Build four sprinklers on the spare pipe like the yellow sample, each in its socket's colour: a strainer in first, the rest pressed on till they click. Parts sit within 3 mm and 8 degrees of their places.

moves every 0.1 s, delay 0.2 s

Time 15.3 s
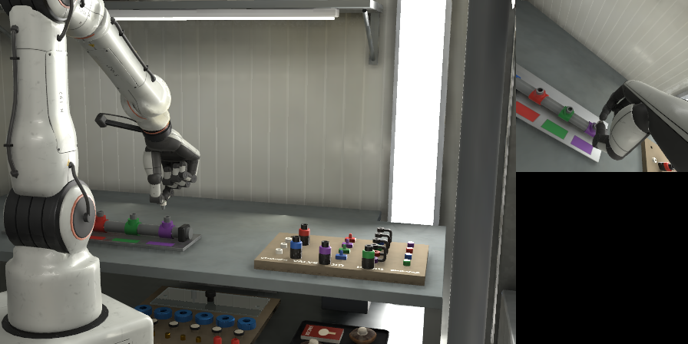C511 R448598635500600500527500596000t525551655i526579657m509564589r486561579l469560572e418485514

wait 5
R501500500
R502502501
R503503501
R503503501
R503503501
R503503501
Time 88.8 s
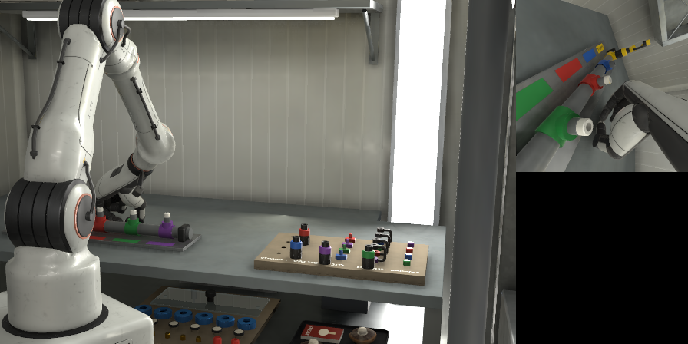C511 R417621673512587548403500525000t524550655i526580657m509561605r486557594l469556584e427498559

Rm500500495r500500496
Ri501494497m500500495r500500496l501501496
Rr500500496
Rm500500496r499501496l500501497
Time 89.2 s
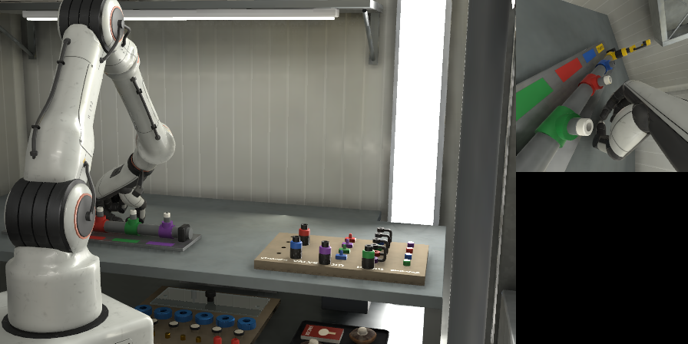C511 R417621673512587548403500525000t524550654i526580657m509562600r486557589l470557580e427498559

Rt501507497m500500496r499501496l500501497
R500497499
R500494499m500500496r500501496l500501497
R500491499
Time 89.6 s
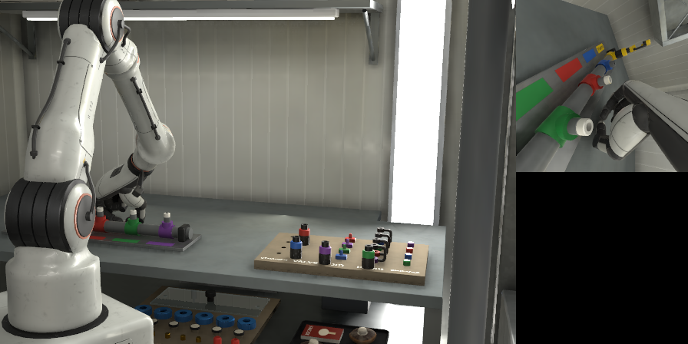C511 R417621673512587548403500525000t524550654i526580657m509562594r486558584l470558576e427498559

R500489499m500501497r500502498l500501498
R499487499499501501500
R498485499497502501500m500502498r499502499l500500499
R495485500493504502500
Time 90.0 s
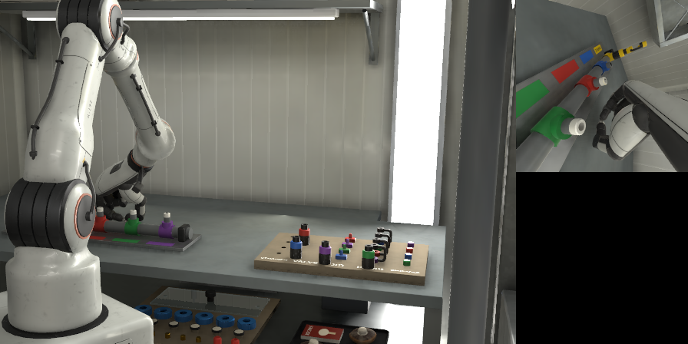C511 R417617673512587548403500525000t524550654i526580657m509562590r486559580l469559573e427496557

R493486500490505503500
R493487500487507504500
R491487501484508505500
R490488502481508507500
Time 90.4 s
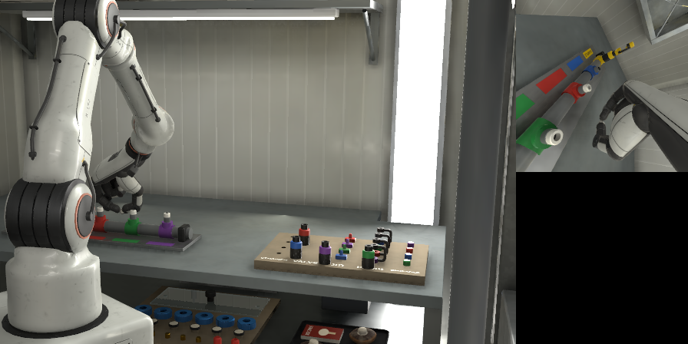C511 R415612673512592537405500531000t524550654i526580657m509564589r485560580l469559572e425496557

R491489502480509509500
R492491502479509510500
R492491502478509512500
R491492502477510513500
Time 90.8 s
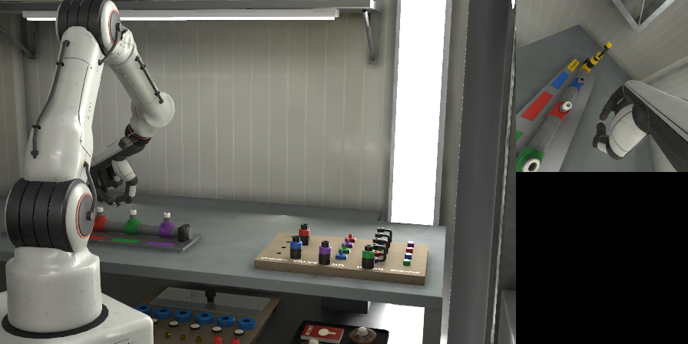C511 R410607672504600508410500543000t524550654i526580657m509564589r485560580l468559572e426502566

R491493502477510514500
R491494502477510515500
R492494501479510516500
R492495500480510517500
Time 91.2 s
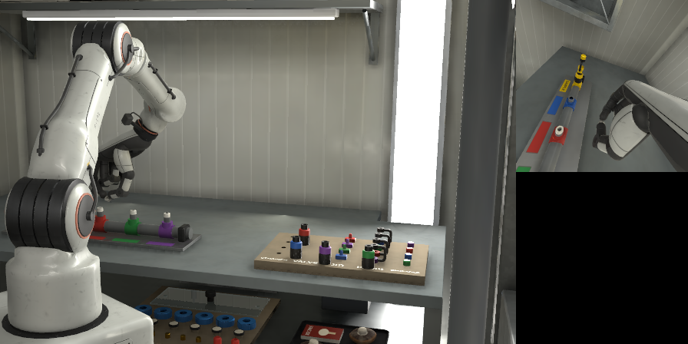C511 R405604672483595474417501556000t524550654i526580657m509564589r485560580l468559572e430513579

R491496499481510517500
R490496499483510516500
R490496498485511515500
R491496497488511514500
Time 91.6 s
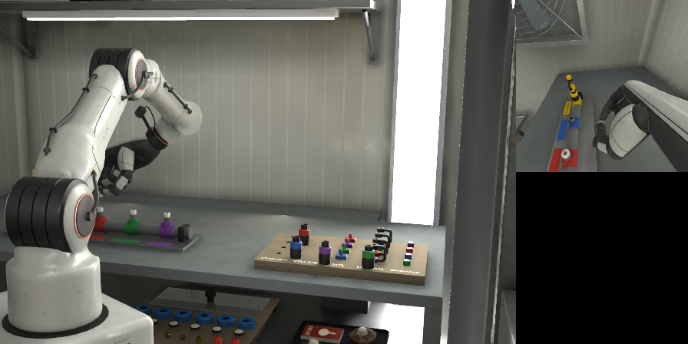C511 R400601671456576452426501568000t524550654i526580657m509564589r485560580l468559572e434524587

R490497497490510512500
R489496496492510510500
R488497495495510508500
R487496495498509505500
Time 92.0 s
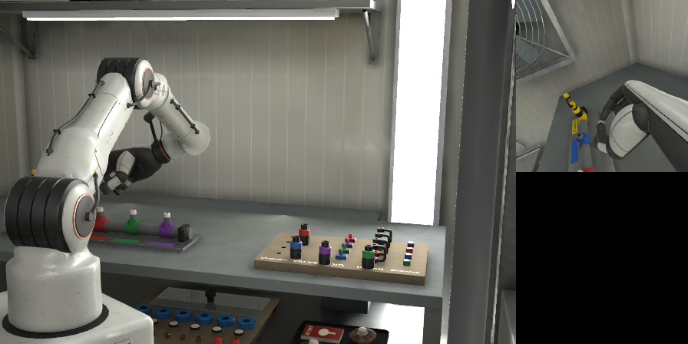C511 R394599670435556448438501578000t524550654i526580657m509564589r485560580l468559572e436525587

R487497495499508501500
R488498496500507500500
R490501495500505500500
R493502496500503500500
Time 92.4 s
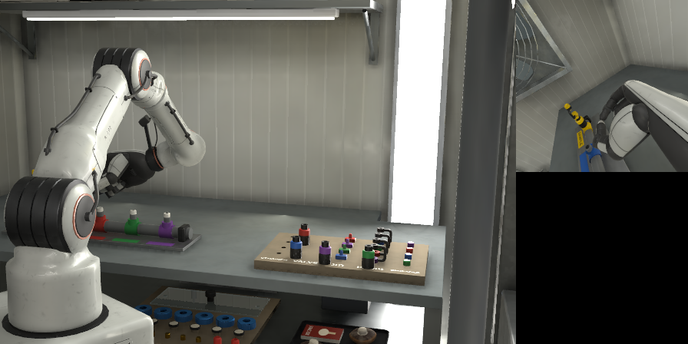C511 R388598669426550455449500586000t524550654i526580657m509564589r485560580l468559572e434518582

hold
hold
hold
hold
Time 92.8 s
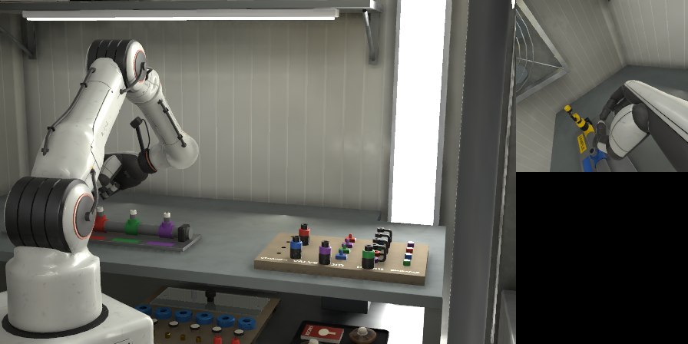C511 R386598668424550458452500588000t524550654i526580657m509564589r485560580l468559572e433517581

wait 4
R500499498
R500499495
R500499494
R500500494
R500500493
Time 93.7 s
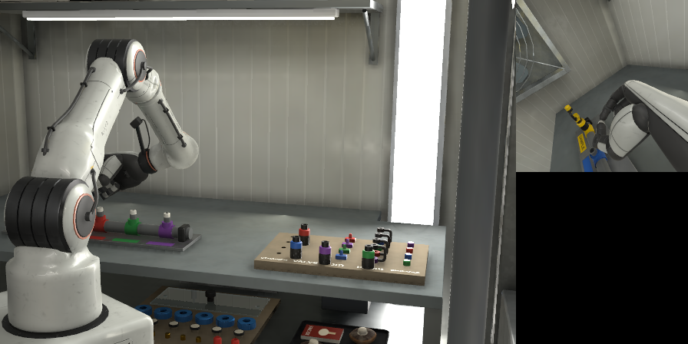C511 R386598667424550458452500588000t524550654i526580657m509564589r485560580l468559572e433516580

R499500493
R500500494
R500500493
R500500493499500500500
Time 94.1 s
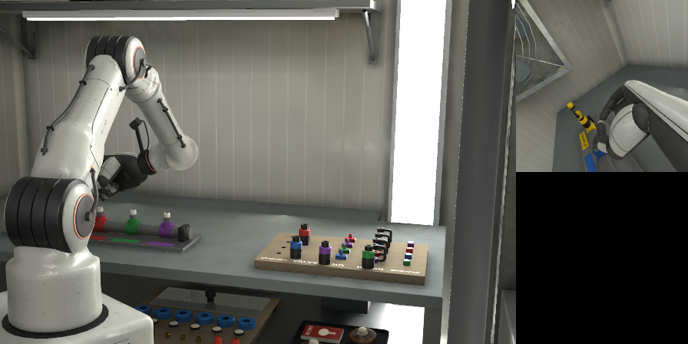C511 R386599665424550458452500588000t524550654i526580657m509564589r485560580l468559572e433515579

R500500494
R500500494
R500500493
R500500493
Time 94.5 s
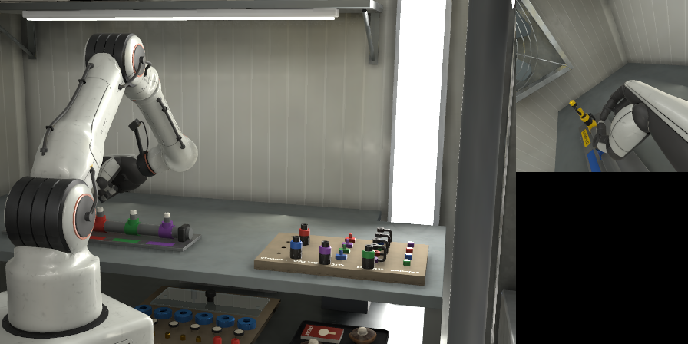C511 R386599663424549458452501588000t524550654i526580657m509564589r485560580l468559572e433514578

R500500494
R499500494
R499500493
R500499493499500500500
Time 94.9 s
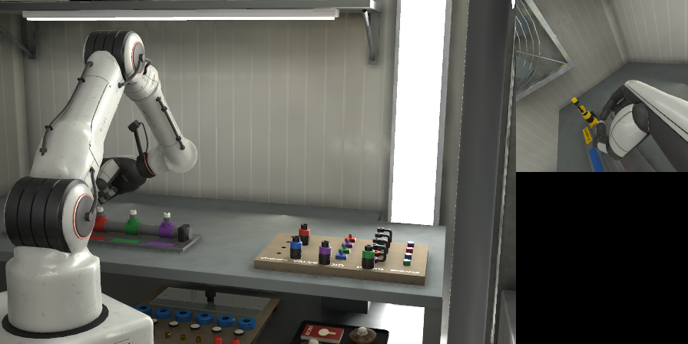C511 R386600661424549458452501588000t524550654i526580657m509564589r485560580l468559572e433512577

R500499494
R500500494
R500500493
R500500493
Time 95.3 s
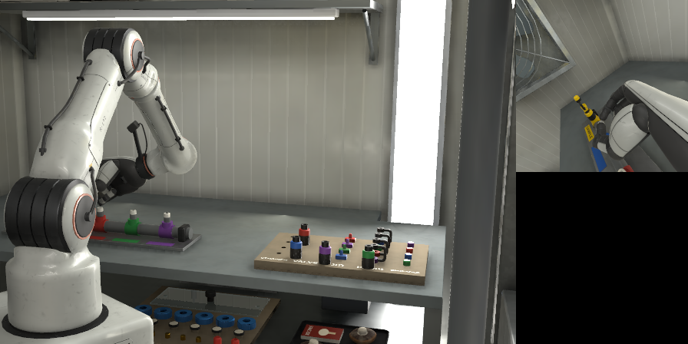C511 R385600658424549458452502588000t524550654i526580657m509564589r485560580l468559572e433511576

R499500494
R499500494
R500499494
R500501495
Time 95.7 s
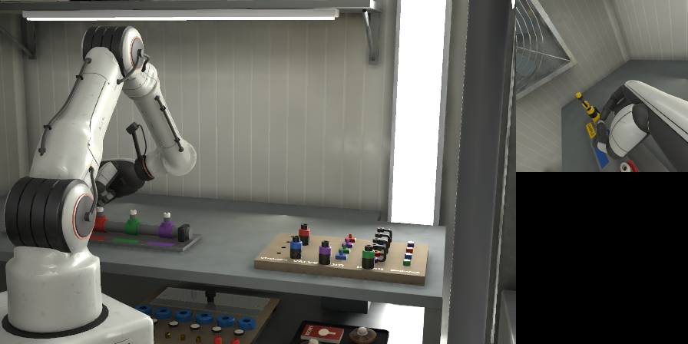C511 R385601656424549458452502588000t524550654i526580657m509564589r485560580l468559572e433510575

R500503497
R500504498
R500504499
R500504499
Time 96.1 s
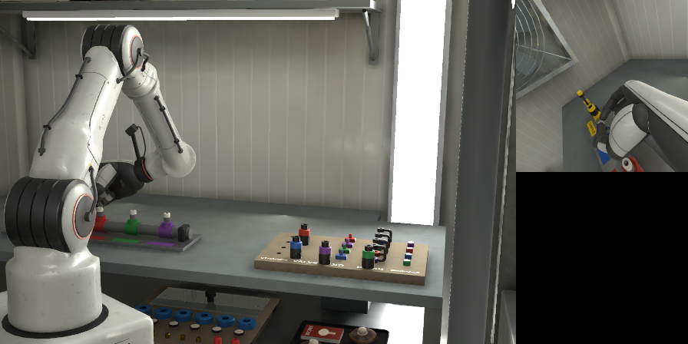C511 R385602655424549458452502588000t524550654i526580657m509564589r485561580l468559572e433510575

R500505499
R500504498
R500503498
hold
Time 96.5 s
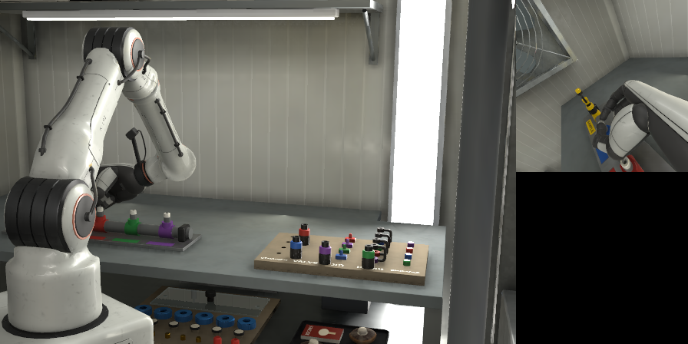C511 R385604655424549457452502588000t524550654i526580657m509564589r485561580l468559572e433511576

R500501499
R500501499
hold
hold
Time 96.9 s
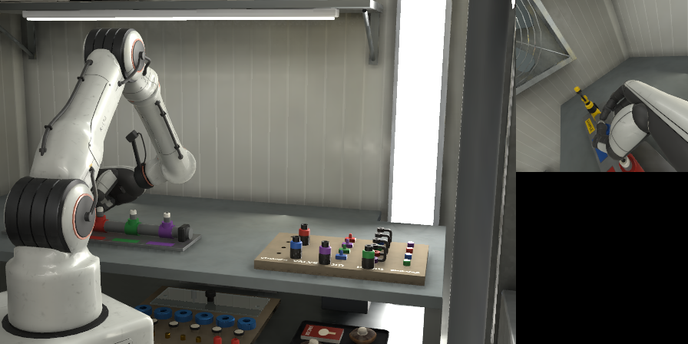C511 R385605655424549457452502588000t524550654i526580657m509564589r485560580l468559572e433512577

Ri500495498r500501499
Rt500503499i500497499
Rt500499500i501500500r500499500
Ri500501500r500499500
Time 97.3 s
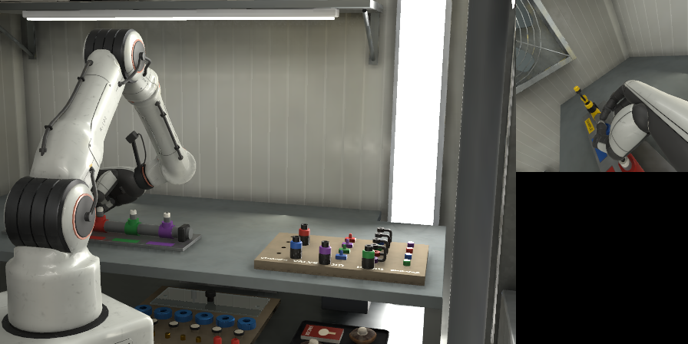C511 R385606655424549457452502588000t524551654i526580657m509564589r485561580l468559572e433512577

Rt500498500i500502500
Rt500495500i499506500m500499504r500499502l500499502
Ri499507500m500499508r500496505l502496504
Rm500499508r500498508l501499506
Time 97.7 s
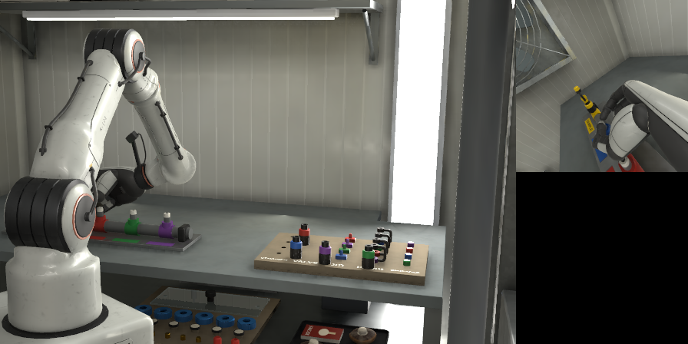C511 R385606655424549457452502588002t524549655i526581657m509564589r486560580l468559572e433512577

Rm500500509l501499504
Rm500500508r500500504
Rm500500503r500500503l500501504
Rm500500503r500500503l500501504
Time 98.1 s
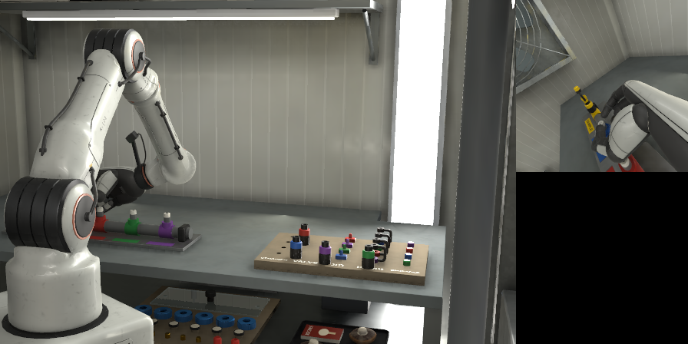C511 R385606655424549457452502588009t524545654i525588657m509562600r486557588l469557578e433512577

Rr500500503l500500502
Rr500500503l501499502
Rm499500501r500500503
hold
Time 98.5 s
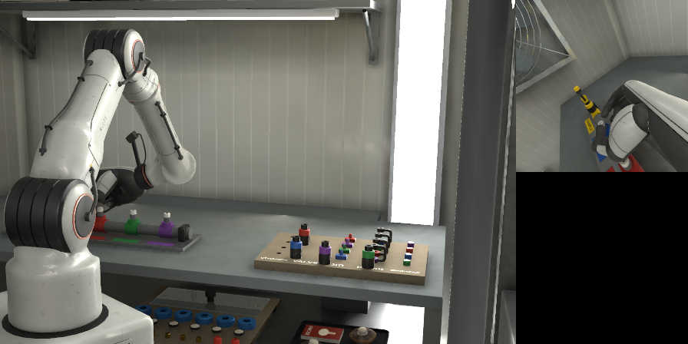C511 R385606655424549457452502588009t524545654i525588657m509562604r486557592l469557582e433512577

Rl500499501
R502497500m500500501
R505496501
R507495502
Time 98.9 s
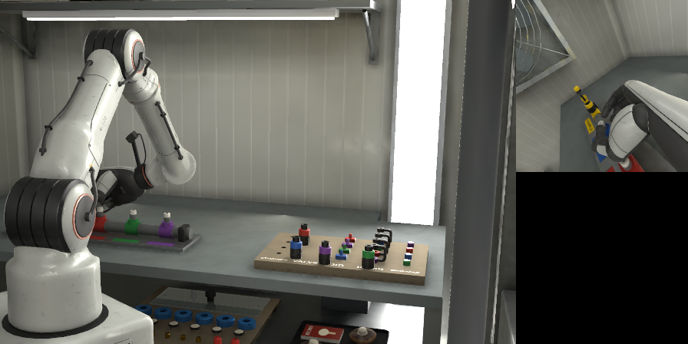C511 R386605655424549457452502588009t524545654i525588657m508562605r486557594l469556584e434512577

R507494503
R507494503
R507495502
R505495501
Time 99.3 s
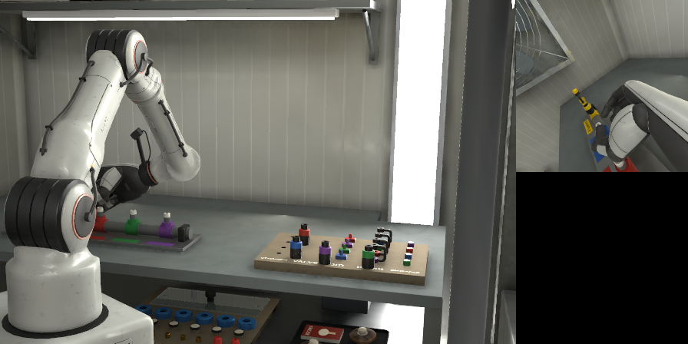C511 R389603657424549458452502588009t524545654i525588657m509562605r486557594l469555584e435512577

R502494500
R500493499
R500492499
R504489497t500498500i499502499
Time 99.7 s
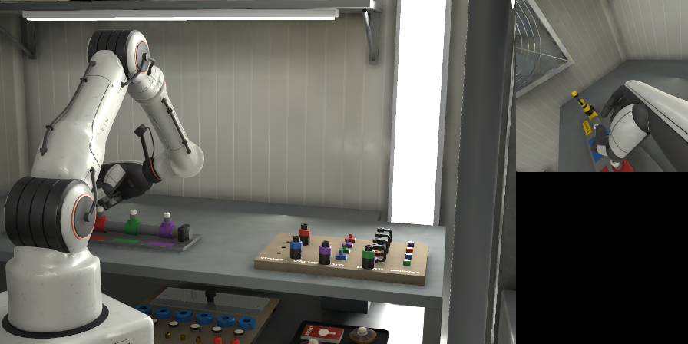C511 R390601657424549458452502588009t524545654i525588657m509562605r486557594l469555584e435512576

R510485494500501498500
R521484488502503496500
R534485481503505495500i500501500
R545489475504507493500
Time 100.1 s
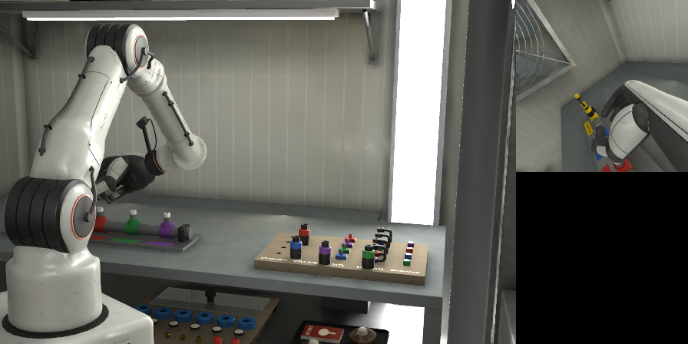C511 R395596655424552460454502589011t524543654i525590656m509562606r486557594l469555584e436507571

R552494471504507491500
R554496469504507489500
R555497470504507488500
R555497470504507486500
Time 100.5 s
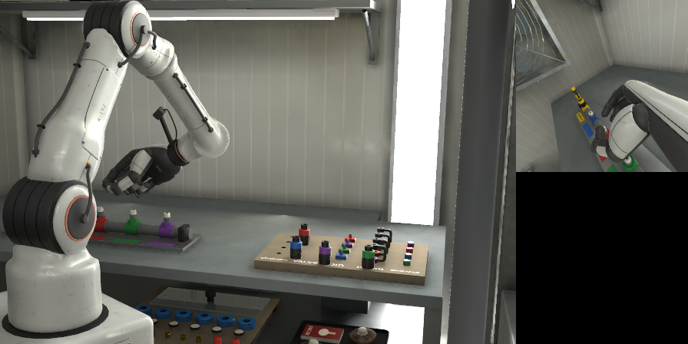C511 R417594644427563473466501594012t524543654i525590656m509562606r486557594l469555584e439498556

R554497470504507485500
R553497469504507483500
R553497470503507483500
R553498470503507483500
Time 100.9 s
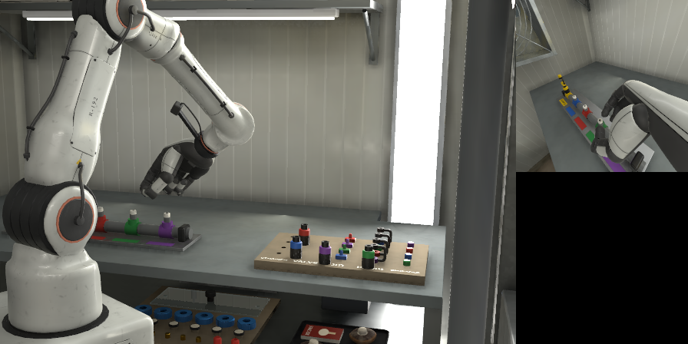C511 R442593632440579486479501598012t524543654i525590656m509562606r486557594l469555584e438491540

R553498471502507482500
R553498471501507482500
R553498472501507482500
R553499471500508483500
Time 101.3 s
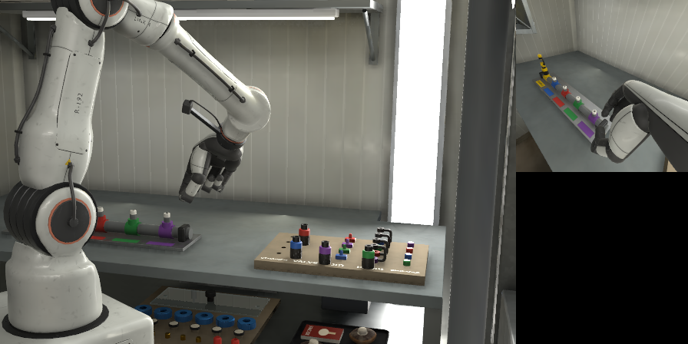C511 R466593620460592496491500600012t524543654i525590656m509562606r486557594l469555584e433487528

R553499472500508484500
R553499472500508485500
R554500472499508486500
R554500473498508488500
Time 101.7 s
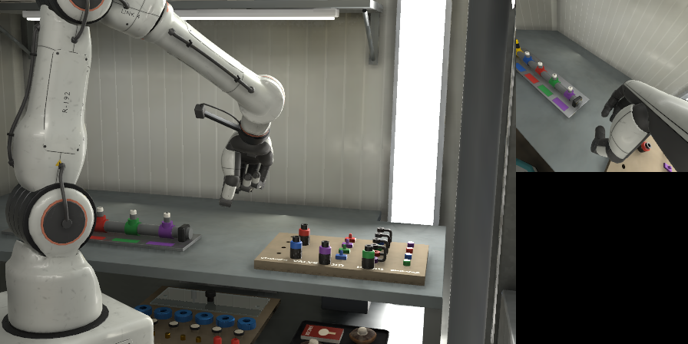C511 R491593608482598501504499600012t524543654i525590656m509562606r486557594l469555584e429486522

R554500473498508489500
R555500473498508491500
R556501473498508494500
R552503475499507496500
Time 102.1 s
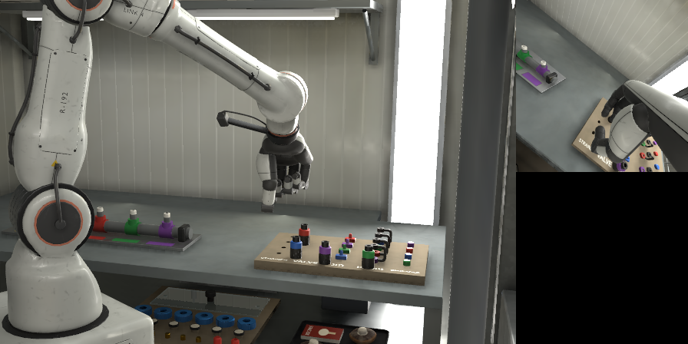C511 R515593596497600501517499599012t524543654i525590656m509562606r486557594l469555584e432486521

R544504478499506498500
R534504483499504498500
R525504489500503498500
R514503494500502499500
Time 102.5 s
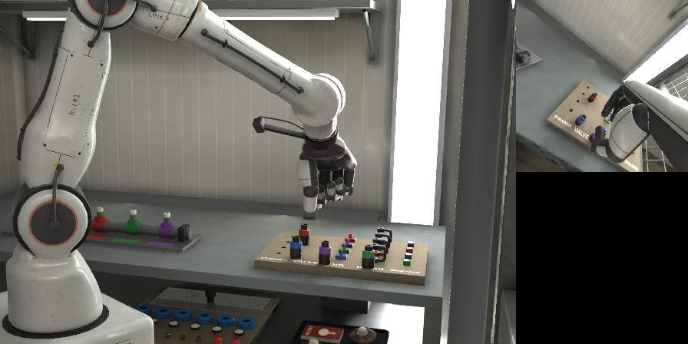C511 R535595587499600500525500597012t524543654i525590656m509562606r486557594l469555584e443489523

R505501497
hold
hold
hold
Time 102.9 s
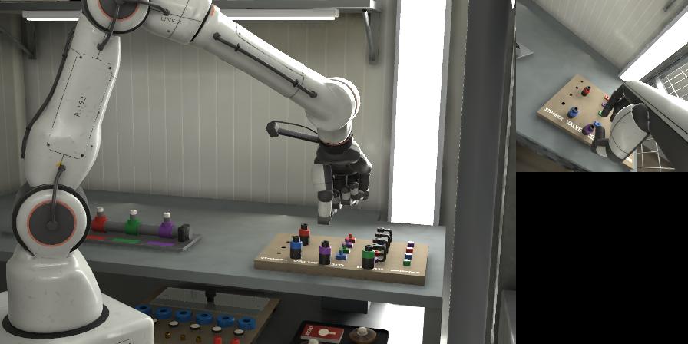C511 R539596585500600500527500596012t524543654i525590656m509562606r486557594l469555584e445490523

hold
R499500500
hold
R499500500
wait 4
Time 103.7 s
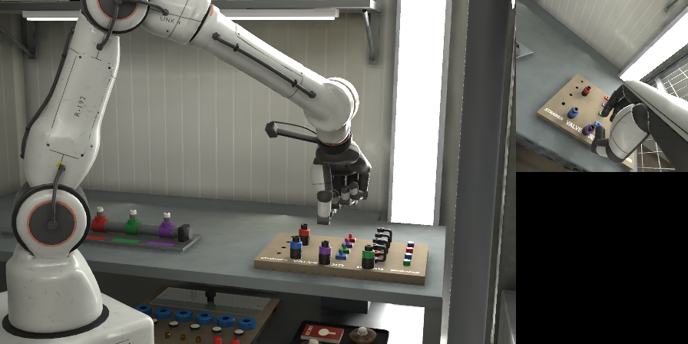C511 R539596585500600500527500596012t524543654i525590656m509562606r486557594l469555584e445490523

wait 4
R499509500
R498519500
R498524499
R499523499
R499520499
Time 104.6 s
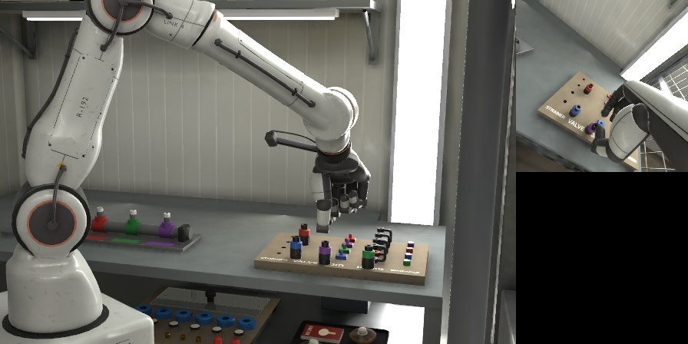C511 R538603585500600500527500596012t524543654i525590656m509562606r486557594l469555584e448491524

R499515499
R499507500
hold
R500499500
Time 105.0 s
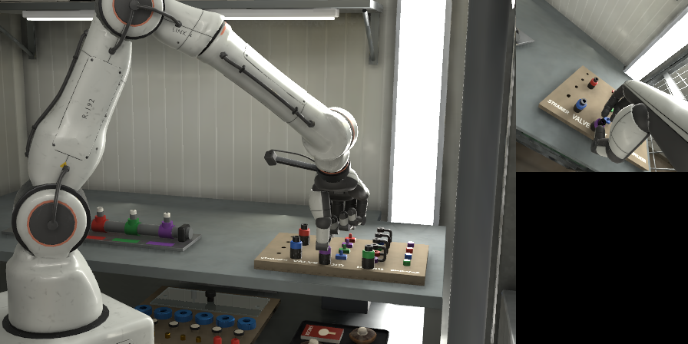C511 R538610585500600500527500596012t524543654i525590656m509562606r486557594l469555584e451492525

Rt500503500i500498500
Rt500506500i500495500
R499499499t500505500
Ri500495500
Rt500498500i500499500
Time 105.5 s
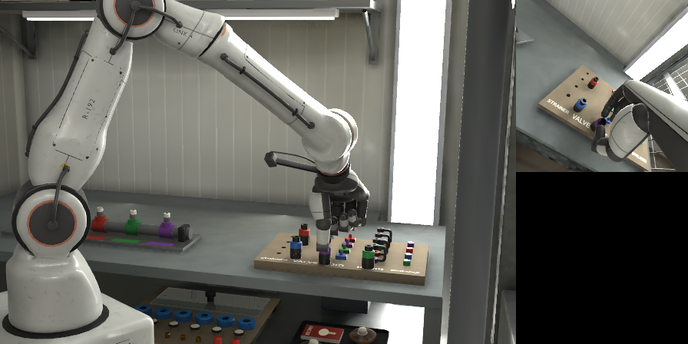C511 R539610585500600500527500596006t524547654i525588657m509562605r486557594l469555584e451492525

Rt500500498i500497498m500500499r500500499
Rt501505498i502493497m500500495r500500496l501501496
Rt501509497i502491496
Rm500500495r500500496l501501496
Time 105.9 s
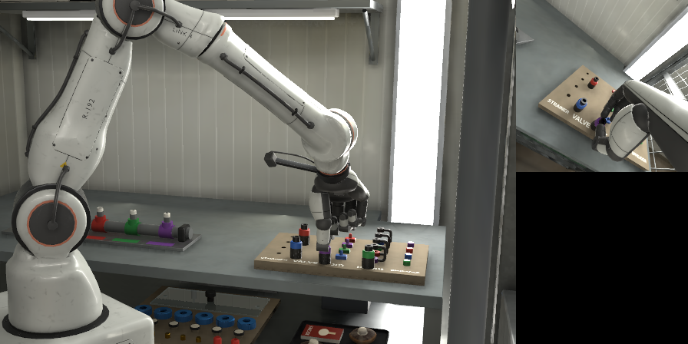C511 R538610585500600500527500596006t524547654i525586656m509562604r486557593l469555584e451492525

Ri501491496m500500496r500500496l501501497
Rm500500496r500500496l501501497
Rm500500496r500501496l500501497
Rm500500496r500501496l500501497
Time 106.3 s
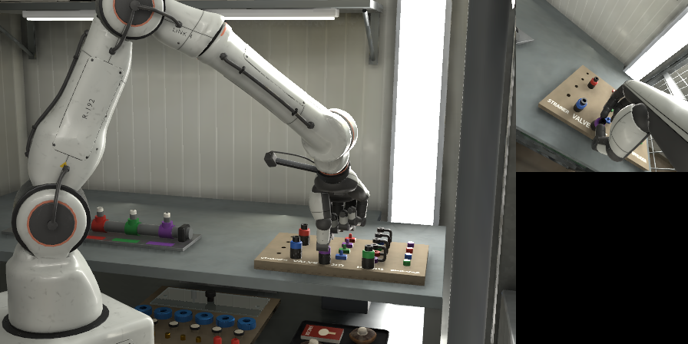C511 R538610585500600500527500596005t524547655i525586657m509562598r486557588l470557578e451492525

Rm500500496r500501496l500501497
R499497500m500500496r500501496l500501497
R499495500
R500492499m500502497r499502498l500501498
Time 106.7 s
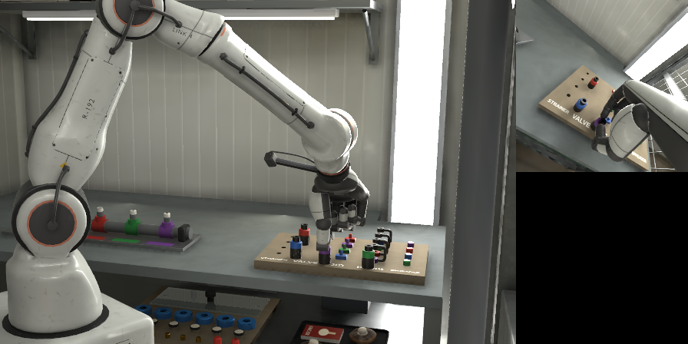C511 R538610585500600500527500596006t524547655i525585657m509562592r486558583l469559574e450492525

R500489499
R498483500
R495476502r500502499
R488468506
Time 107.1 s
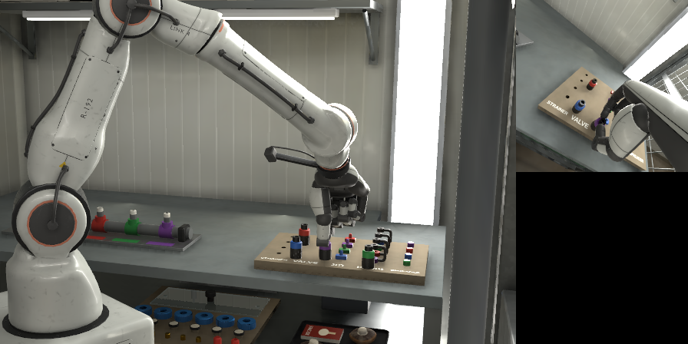C511 R538606585500600500527500596007t524547655i525585657m509564589r486560580l469560572e448491524

R477465512
R463471520
R453480526
R447490529
